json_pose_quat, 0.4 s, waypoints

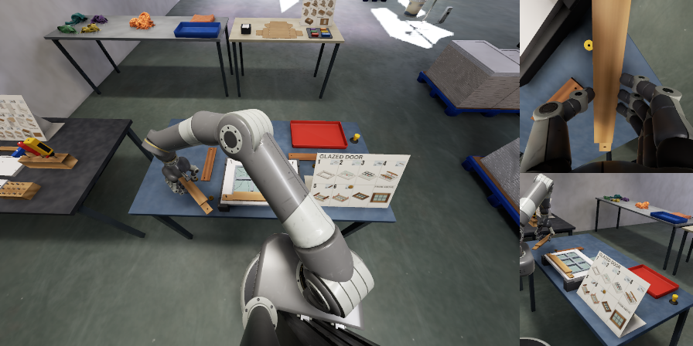R 354 601 943, 0 0 -100, -82 57 0, 38, tips 0 -32 175, 30 30 178, 0 30 178, -30 30 178. Base. Head 11 57. Camera 9 171 1680, 53 10 -84, 19 -98 0
{"arm": {"position": [0.354, 0.601, 0.943], "rotation": [0.002, 0.462, -0.887, 0.001], "gripper": 0.038, "thumb": [0.000, -0.032, 0.175], "index": [0.030, 0.030, 0.178], "middle": [0.000, 0.030, 0.178], "ring": [-0.030, 0.030, 0.178]}, "base": [0.000, 0.000, 0.000], "head": [0.194, 0.996]}

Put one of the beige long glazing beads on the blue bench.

{"arm": {"position": [0.300, 0.681, 0.933], "rotation": [0.001, 0.693, -0.721, -0.003], "gripper": 0.023, "thumb": [0.000, 0.001, 0.161], "index": [0.030, 0.010, 0.172], "middle": [0.000, 0.010, 0.172], "ring": [-0.030, 0.012, 0.172]}, "head": [0.193, 0.996]}
